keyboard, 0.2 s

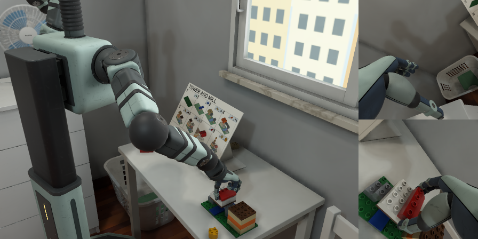R 151 709 890, 0 100 0, 85 0 53, 63, tips 12 1 104, 19 77 105, 5 77 105, -9 36 47. L -479 325 1485, 0 100 0, -67 0 -75, 81, tips 13 10 103, 18 -89 104, 3 -90 105, -11 -90 102. Base. Camera 792, -1 43 90, 100 1 0

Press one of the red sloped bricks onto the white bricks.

R> r8 z14 thumb 1 -8 0 index 0 5 1 middle 0 7 1 ring 0 -1 4
